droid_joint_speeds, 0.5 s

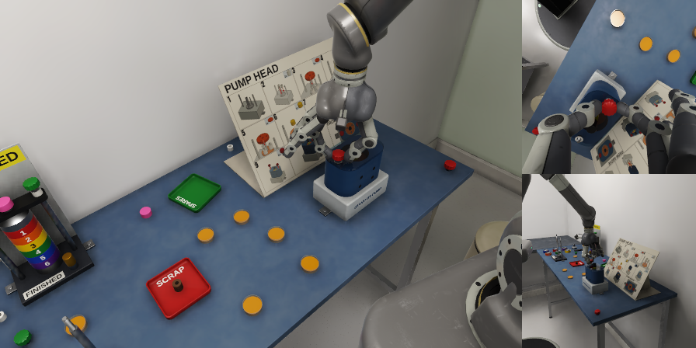R joints 26 24 25 119 -25 46 -56, 525 -33 174, 2 3 -100, 64 77 3, 21, tips 0 -23 175, 30 106 171, 0 21 177, -30 106 170. Torso joints 857. Base. Camera -13 329 703, 70 -23 -68, -37 -92 -7

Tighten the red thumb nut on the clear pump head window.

[-0.44, -0.06, -0.47, 0.02, 0.22, -0.06, 1.82, 0.96, 0.000, -0.002, 0.002, 0.000, -0.016, 0.007, 0.000, 0.004, 0.004, 0.000, -0.014, 0.007, 0.000, 0.000, 0.000, 0.000]
